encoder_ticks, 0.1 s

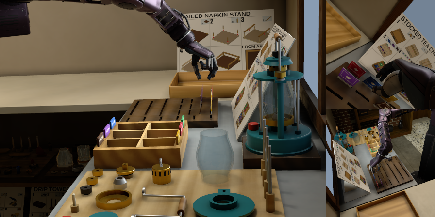R joints 84 44 -110 82 48 -62 94, 596 -284 938, 0 0 -100, 80 -61 0, 19, tips 13 23 105, 20 55 105, 5 55 105, -9 34 56, -18 33 50. Torso joints 750. Base. Camera -390 -1686 1263, 49 84 -24, 85 -52 -6
3004,2553,795,2980,2591,1337,3123,19,13,23,105,20,55,105,5,55,105,-9,34,56,-18,33,50,750,0,0,2048

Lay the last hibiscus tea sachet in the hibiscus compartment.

2980,2442,809,2825,2613,1371,3089,19,13,23,105,20,55,106,5,55,105,-9,34,55,-18,32,50,751,0,0,2048
